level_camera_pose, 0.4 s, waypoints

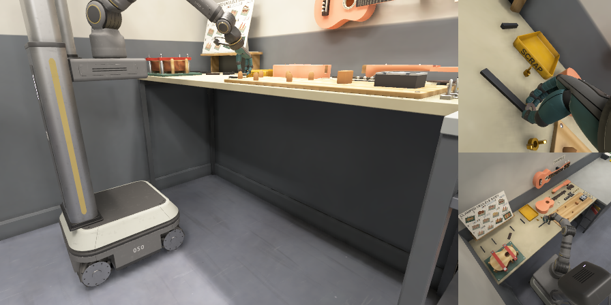R 64 52 1216, 0 100 0, 78 0 62, 13, tips 13 24 104, 20 48 105, 6 52 105. Base. Camera 877, 0 32 95, 100 1 0
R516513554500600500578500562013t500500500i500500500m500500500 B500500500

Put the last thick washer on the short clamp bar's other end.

R516509554500600500578500562000t499510498i499496498m500494498
